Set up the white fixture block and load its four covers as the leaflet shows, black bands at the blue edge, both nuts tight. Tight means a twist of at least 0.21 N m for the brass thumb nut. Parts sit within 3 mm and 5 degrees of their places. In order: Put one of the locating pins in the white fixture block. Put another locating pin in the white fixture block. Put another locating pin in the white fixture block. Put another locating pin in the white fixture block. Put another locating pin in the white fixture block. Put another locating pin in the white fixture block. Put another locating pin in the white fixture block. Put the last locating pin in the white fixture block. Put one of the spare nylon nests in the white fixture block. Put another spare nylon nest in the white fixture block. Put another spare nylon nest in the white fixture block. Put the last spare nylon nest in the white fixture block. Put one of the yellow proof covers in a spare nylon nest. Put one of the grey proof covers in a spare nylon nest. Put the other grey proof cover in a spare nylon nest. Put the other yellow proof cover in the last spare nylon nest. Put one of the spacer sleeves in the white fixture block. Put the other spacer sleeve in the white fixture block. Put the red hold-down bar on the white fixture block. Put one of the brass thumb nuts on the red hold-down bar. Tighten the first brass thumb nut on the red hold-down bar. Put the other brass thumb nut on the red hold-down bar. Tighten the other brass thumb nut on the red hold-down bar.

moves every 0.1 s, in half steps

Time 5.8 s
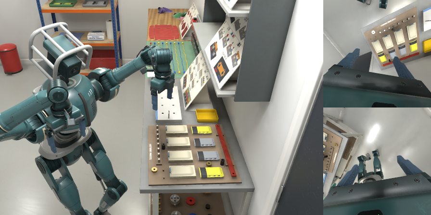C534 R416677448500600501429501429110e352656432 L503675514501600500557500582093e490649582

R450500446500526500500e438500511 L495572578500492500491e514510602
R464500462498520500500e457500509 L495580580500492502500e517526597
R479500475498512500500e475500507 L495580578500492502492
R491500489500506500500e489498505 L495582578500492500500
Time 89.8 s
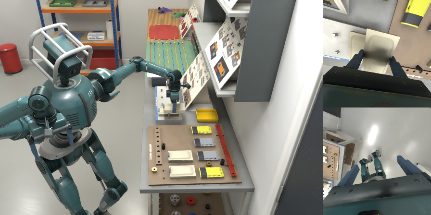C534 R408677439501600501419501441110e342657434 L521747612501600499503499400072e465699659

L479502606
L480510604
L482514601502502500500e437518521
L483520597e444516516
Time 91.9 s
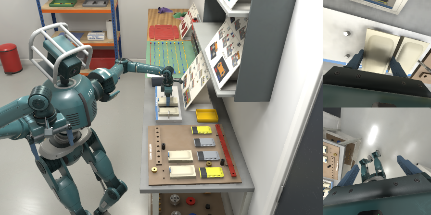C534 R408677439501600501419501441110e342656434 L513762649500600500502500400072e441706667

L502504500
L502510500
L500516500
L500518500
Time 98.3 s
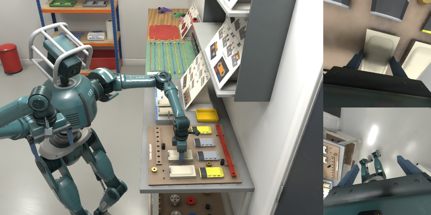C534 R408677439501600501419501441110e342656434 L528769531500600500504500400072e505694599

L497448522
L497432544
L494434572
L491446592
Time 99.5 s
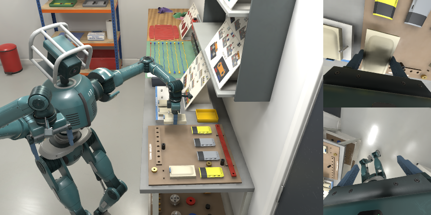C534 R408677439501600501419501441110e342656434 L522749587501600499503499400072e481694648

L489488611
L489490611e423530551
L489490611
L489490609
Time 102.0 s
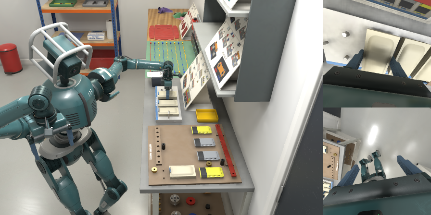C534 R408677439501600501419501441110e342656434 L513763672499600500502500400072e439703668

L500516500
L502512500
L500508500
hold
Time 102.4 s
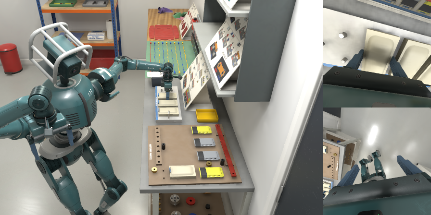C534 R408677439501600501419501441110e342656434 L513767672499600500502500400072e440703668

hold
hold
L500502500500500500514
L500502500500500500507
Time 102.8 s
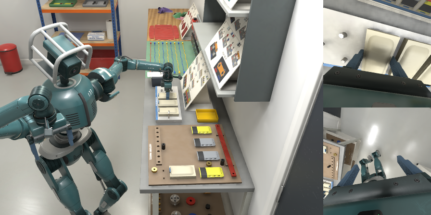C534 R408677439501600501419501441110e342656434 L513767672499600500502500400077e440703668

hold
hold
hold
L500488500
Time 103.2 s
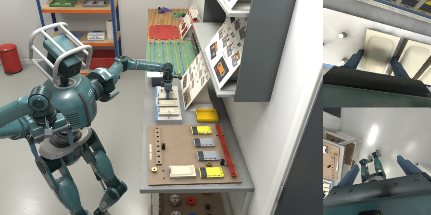C534 R408677439501600501419501441110e342656434 L513767672499600500502500400079e440703668

L500474498
L499452494e494496501
L500438486e500500500
L505438456
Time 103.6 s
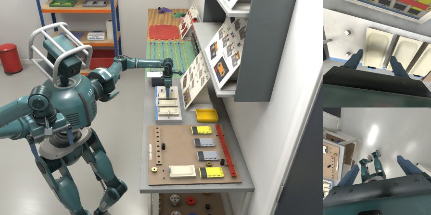C534 R408677439501600501419501441110e342656434 L513756669500600500502500400079e439703668

L509450425500500500504
L512466401
L511480393500500502497
L513490389e539500493
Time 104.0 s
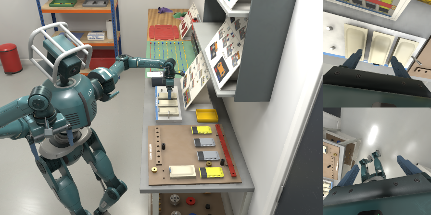C534 R408677439501600501419501441110e341656434 L516750652500600500502500400083e443700667

L513496387
L513500387500500500508
L511502387
L511504387498500500500
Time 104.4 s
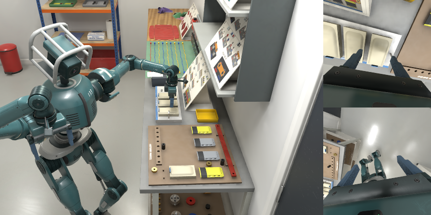C534 R408677439501600501419501441110e342656434 L519750626499600501502501400081e454699664

L511506389
L511504389
L513504387
L513504387
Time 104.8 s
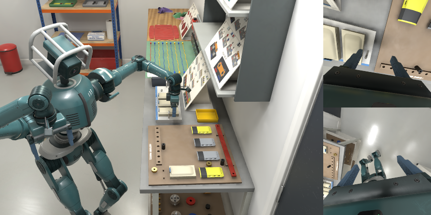C534 R408677439501600501419501441110e342656434 L522751602500600500502500400081e468696658

L513504387500498500505
L513504389
L513504389
Re498500500 L511504387498500500497e567482425
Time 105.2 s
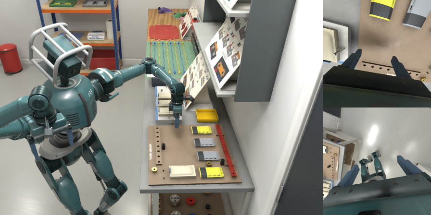C534 R408677439501600501419501441110e342656434 L525752579499600500503501400086e484694645

L511502387
L513502389
L513504387
L513504387
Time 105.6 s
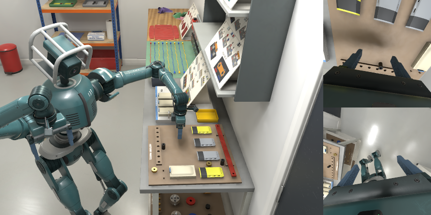C534 R408677439501600501419501441110e342656434 L527752555499600500503500400083e497691626

L513504389500500498500
L513504389500500498504
L513504389
L511508389e517498391
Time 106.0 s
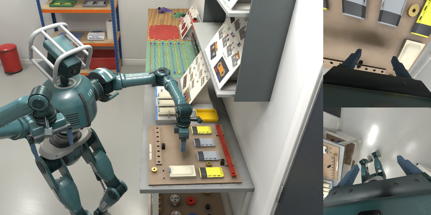C534 R408677439501600501419501441110e342656434 L530753532500600501504501400087e504691605

L511510391
L512514395498500498500
L512518401
L510526415
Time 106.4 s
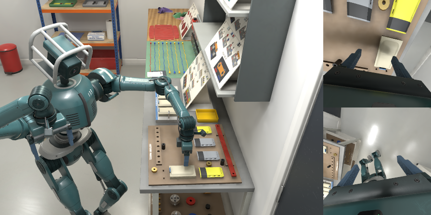C534 R408677439501600501419501441110e342656434 L533756511500600500504500400087e505692582

L508530432498500498503
L507530461
L506524483500500500495
L503514494500500500500
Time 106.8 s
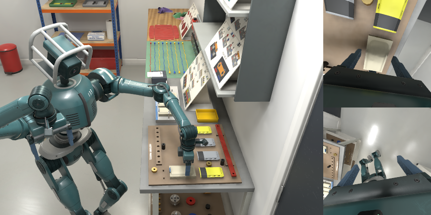C534 R408677439501600501419501441110e342656434 L534762503500600500504500400085e503696571

hold
hold
L502500502
hold
hold
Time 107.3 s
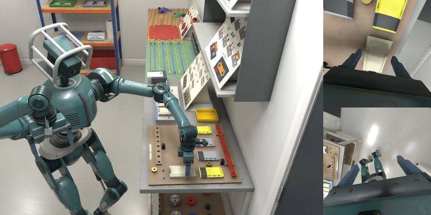C534 R408677439501600501419501441110e342656434 L534762503501600500504500400084e503696570

hold
L500508500
L500518500
L500530500
L500536500
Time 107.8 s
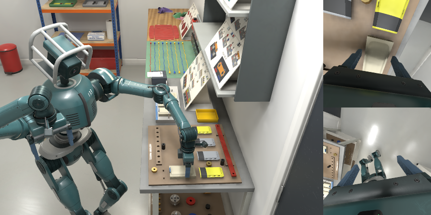C534 R408677439501600501419501441110e342656434 L534765503501600500504500400084e503698570

L500530500
L500520500
L500510500
hold
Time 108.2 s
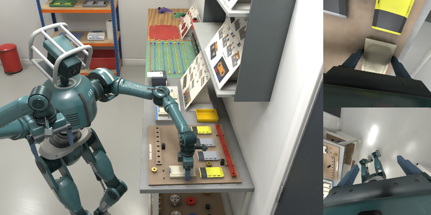C534 R408677439501600501419501441110e342656434 L534770503500600500504500400084e502701569

hold
L500500500500500500460
L500500500500500500460
L500500500500500500460
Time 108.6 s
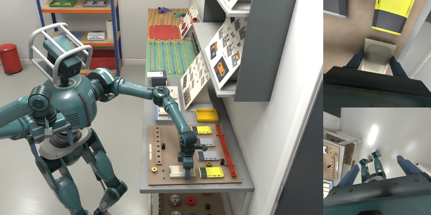C534 R408677439501600501419501441110e342656434 L534770503501600500504500400072e502701569

L500500500500500500460
L500500500500500500490
L500500500500500500490
L500492500500500500490
L500478502
L498458514
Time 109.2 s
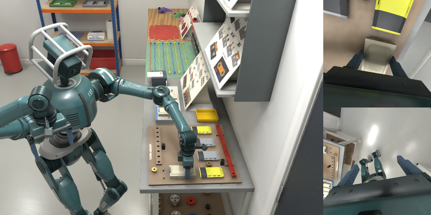C534 R408677439501600501419501441110e342656434 L534768503501600500504500400072e502700570

L498438536
L497432562
L494440586
L492456602
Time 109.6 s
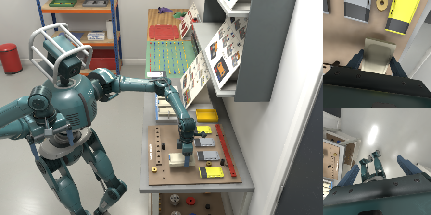C534 R408677439501600501419501441110e342656434 L533756515501600500504500400072e505693584

L491470610
L491480614
L491486614
L490488616e475492608
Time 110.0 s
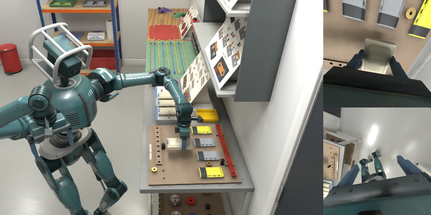C534 R408677439501600501419501441110e342656434 L531752535501600500504500400072e504691607

L490492616e467496607
L491494614e462500598
L493494614
L493492614500502502500
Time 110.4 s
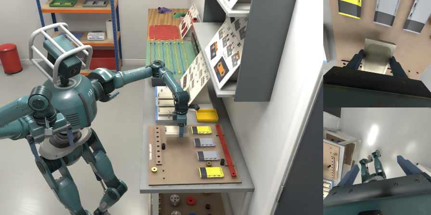C534 R408677439501600501419501441110e342656434 L529750561501600500504500400072e496691629

L491492614
L491492614
L491492614
L493492614
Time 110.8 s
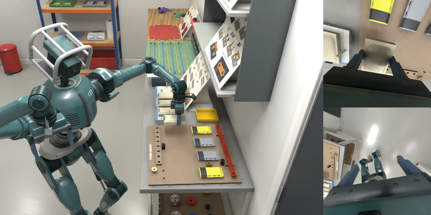C534 R408677439501600501419501441110e342656434 L527748585500600499503499400072e483694646

L491492612
L491492612
L491492612
L493492614
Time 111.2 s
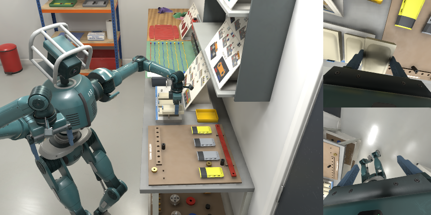C534 R408677439501600501419501441110e342656434 L525747608500600499503499400072e468697658

L493492614e434518534
L493492614e440520527
L491492614e443516523
L491492612e450512518
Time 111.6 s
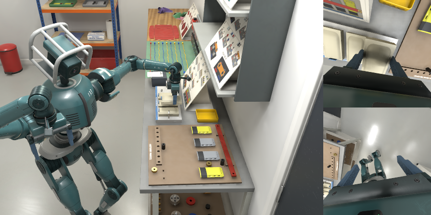C534 R408677439501600501419501441110e342656434 L523745632500600499503499400072e455700664

L491492612502502500500
L493492612
L491492614
L491494612e479502506
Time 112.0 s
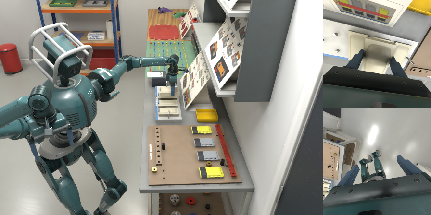C534 R408677439501600501419501441110e342656434 L521744653500600499502499400072e448701666

L493498612e488506503
L493506608
L494514604
L493526598
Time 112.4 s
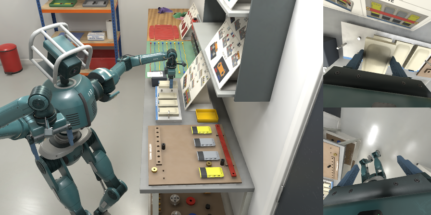C534 R408677439501600501419501441110e342656434 L518745678499600499502499400072e446701667

L493542590
L496556570
L499564544e509516495
L501556522
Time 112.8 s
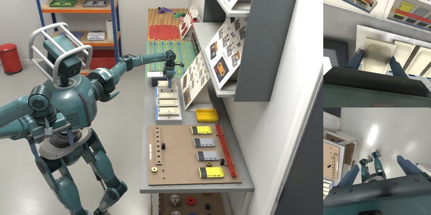C534 R408677439501600501419501441110e342656434 L517756693499600499502499400072e448702666

L501538508
L502520502
L500508498
hold
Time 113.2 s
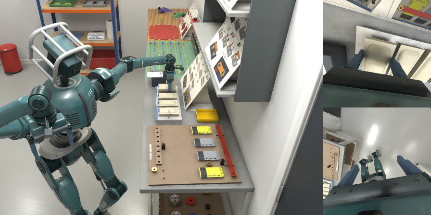C534 R408677439501600501419501441110e342656434 L517762694500600500502500400072e448703666

hold
L500498500
L500502500
L502506500
L502512500
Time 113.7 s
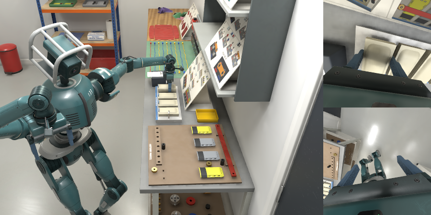C534 R408677439501600501419501441110e342656434 L517763694499600500502500400072e448704666

L500516500
L500518500
L500516500
L500510500
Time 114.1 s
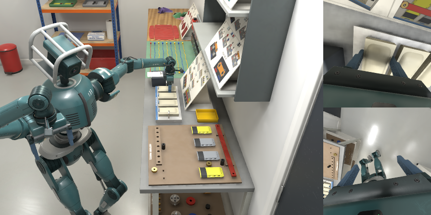C534 R408677439501600501419501441110e342656434 L517766694500600500502500400072e449704665

L500504500
hold
hold
L500502500500500500514
L500502500500500500507
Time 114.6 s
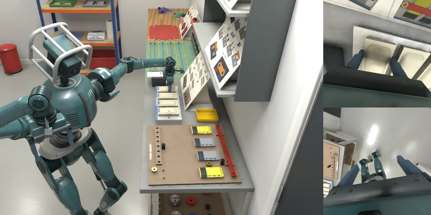C534 R408677439501600501419501441110e342656434 L517767694500600500502500400074e449704665

hold
hold
L500492500
L500480500
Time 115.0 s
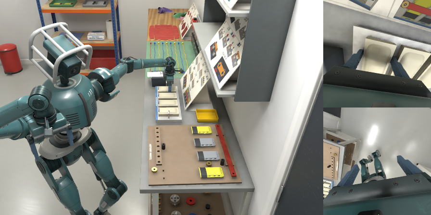C534 R408677439501600501419501441110e342656434 L517766694500600500502500400079e449704665

L500468498
L501462494
L501464478
L504470450e485502504
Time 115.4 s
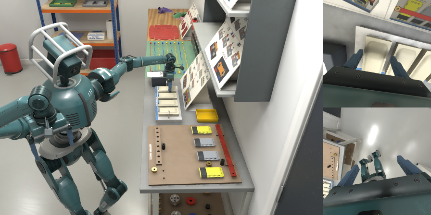C534 R408677439501600501419501441110e342656434 L518759692500600500502500400079e448702666

L505480420e483506504
L508488400e486506502
L509494390e498506500
L509500386
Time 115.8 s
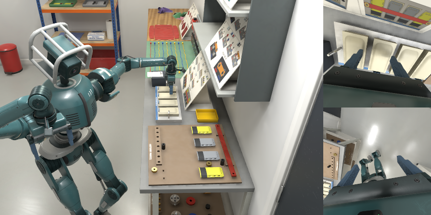C534 R408677439501600501419501441110e342656434 L519756673500600501502501400079e445703667

L511502387
L515504387
L521504388
L529502391e554494484
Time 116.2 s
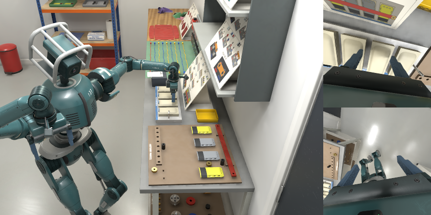C534 R408677439501600501419501441110e341656434 L522756653500600501502501400079e450702665

L539502394498498500500e561496479
L544502396
L550502397
L556502402500500500500
